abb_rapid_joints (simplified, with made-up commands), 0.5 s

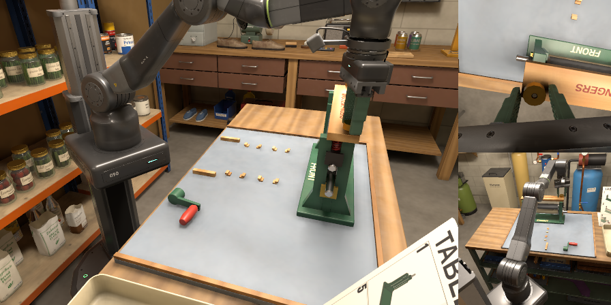R joints -23 61 18 0 101 -24, 746 215 235, -1 -1 -100, -72 69 0, 41. Torso joints 470. Base. Camera 1025 -314 468, -68 56 -47, 64 77 -1
MoveAbsJ [-22.6,61.1,18.1,-0.2,101.1,-23.8], v10, fine, tool0;
g_MoveTo 41.1;
Set_torso [469.7];
Set_base [0.0,0.0,0.0];

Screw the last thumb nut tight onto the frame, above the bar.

MoveAbsJ [-22.5,61.0,18.3,-0.2,100.9,-59.8], v10, fine, tool0;
